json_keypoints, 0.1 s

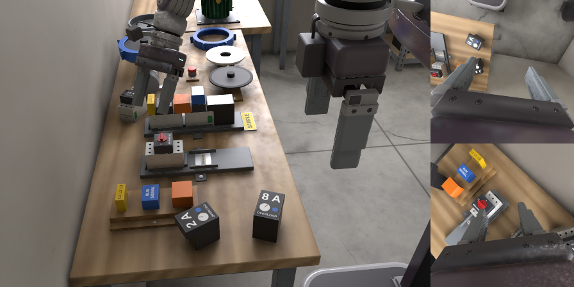R 612 -175 131, 32 48 -82, 82 -58 -2, 58. L 363 198 314, 0 0 -100, 0 100 0, 94. Base. Camera 522 557 590, -5 -78 -62, -100 8 -3
{"right": {"points": [574.1, -232.4, 229.3, 580.3, -152.5, 131.8, 644.1, -197.7, 130.2]}, "left": {"points": [363.7, 197.7, 434.3, 363.4, 254.8, 314.3, 363.4, 140.8, 314.2]}, "base": [0.0, 0.0, 0.000]}

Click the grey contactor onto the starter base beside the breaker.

{"right": {"points": [572.2, -242.3, 229.3, 591.4, -165.0, 131.4, 646.5, -220.6, 129.6]}, "left": {"points": [363.9, 197.6, 434.1, 363.8, 254.6, 314.2, 363.8, 140.6, 314.1]}, "base": [0.0, 0.2, 0.000]}
